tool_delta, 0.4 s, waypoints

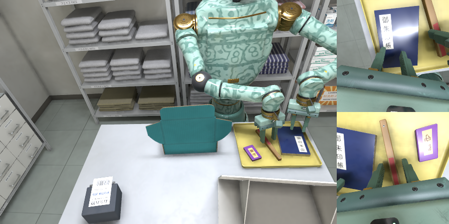R 348 784 650, 5 98 -19, -97 0 -25, 42. L 477 756 674, -6 97 -23, -89 5 46, 34. Base. Camera 827, -8 66 74, 99 11 0

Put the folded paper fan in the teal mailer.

R499498524500500498460 L505492500491493553540 B500500500
